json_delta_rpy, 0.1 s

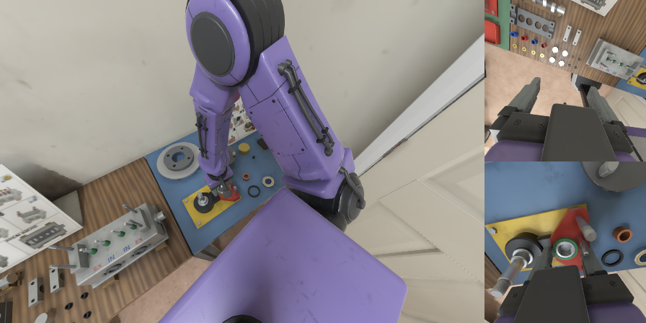R 353 -190 51, 0 0 -100, -17 -99 0, 55. L 420 429 379, 0 0 -100, 0 -100 0, 94. Base. Head -46 56. Camera 99 -51 659, 39 -40 -83, -72 -70 0

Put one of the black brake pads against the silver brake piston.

{"right": {"position": {"x": 0.2, "y": 0.1, "z": 5.6}, "grip": 0.66}}
